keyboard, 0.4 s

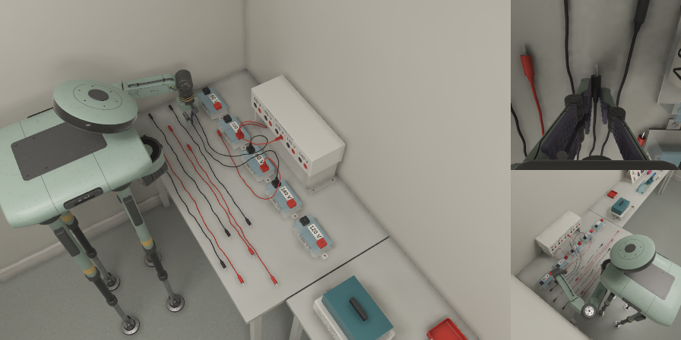R -299 1628 1409, 0 100 0, 85 0 53, 10. Base. Camera 1669, 0 82 57, 100 0 0

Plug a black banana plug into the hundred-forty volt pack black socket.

> d29 r75 s41 e10 x10
